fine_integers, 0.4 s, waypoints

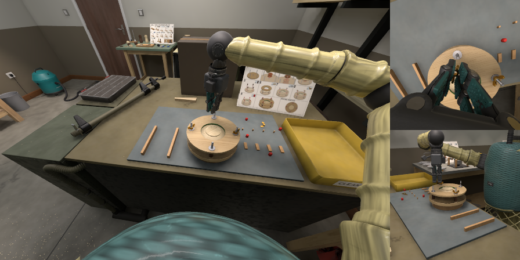R 633 -3 190, 0 1 -100, -52 -85 -1, 11. Camera 132 10 517, 72 10 -69, 13 -99 0
63257,-334,18966,-30155,8503,40,1070

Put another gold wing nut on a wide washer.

63830,-578,18746,-30236,8205,41,608
